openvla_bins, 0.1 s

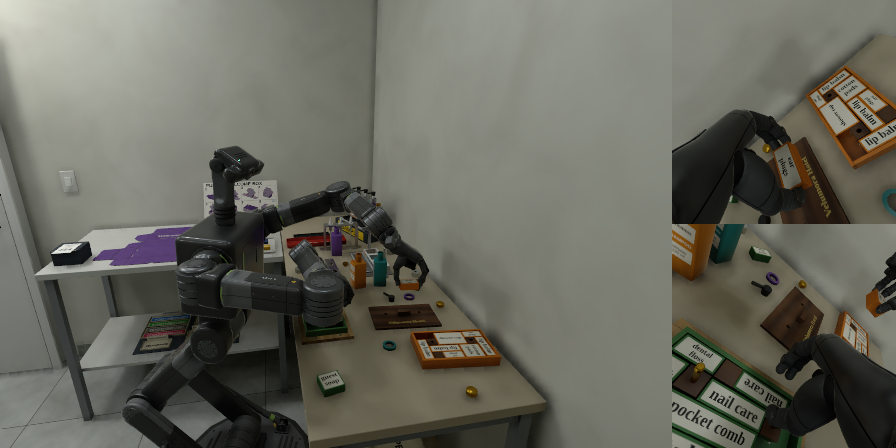R 1 264 1232, 1 95 32, 98 -8 19, 39, tips 15 20 124, 23 73 125, 7 74 125, -10 41 66, -22 39 59. L 228 179 1152, 1 95 32, -100 3 -7, 53, tips 15 -12 124, 24 -81 125, 6 -81 125, -10 -43 56, -22 -42 51. Base. Camera 719, 0 -95 -32

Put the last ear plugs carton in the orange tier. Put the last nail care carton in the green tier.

128 126 126 128 128 128 114 128 125 128 128 130 128 128 130 128 128 128 128 128 128 128 128 130 128 128 128 128 103 128 128 128 128 128 128 128 128 128 128 128 128 128 128 128 128 128 128
